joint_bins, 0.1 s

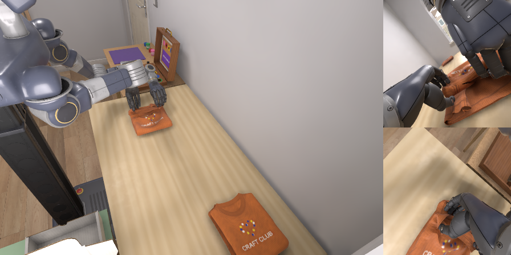R joints -31 84 -114 49 102 -67 -7, 364 180 50, -3 -59 -81, 5 81 -59, 36, tips 15 21 124, 21 72 125, 4 72 125, -13 72 122, -28 74 109. L joints 37 46 -46 38 103 -98 -107, 505 173 43, -4 -59 -81, 4 81 -59, 35, tips 15 -22 124, 21 -72 125, 4 -72 125, -12 -72 122, -27 -74 109. Torso joints 562. Base. Camera 198 -840 828, 35 65 -68, 90 -44 4

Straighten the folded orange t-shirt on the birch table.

128 128 129 128 128 128 128 96 128 128 128 128 128 128 128 128 128 128 128 128 128 128 128 129 128 127 130 127 128 130 95 128 128 128 128 128 128 128 128 128 128 128 128 128 128 128 128 128 128 128
